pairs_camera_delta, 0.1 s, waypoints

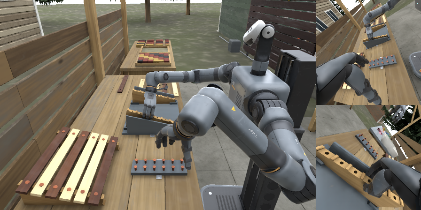R -49 63 1208, -20 88 43, 0 44 -90, 17, tips 17 32 122, 25 64 124, 6 65 124, -14 65 121. L 60 150 652, 2 88 47, 45 41 -79, 96, tips 17 13 122, 29 -106 123, 6 -107 125, -18 -107 121. Base. Camera 702, -1 -88 -47

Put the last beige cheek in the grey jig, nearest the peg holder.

R: position x=-3 y=+7 z=+3 rotation rx=-0.4 ry=+1.4 rz=-2.5 grip=-14 thumb thumb_x=+2 thumb_y=+21 thumb_z=-8 index index_x=-1 index_y=-12 index_z=-4 middle middle_x=+0 middle_y=-6 middle_z=-2 ring ring_x=+0 ring_y=-3 ring_z=-1 | L: position x=+1 y=+0 z=+1 rotation rx=+0.0 ry=-0.5 rz=-0.1
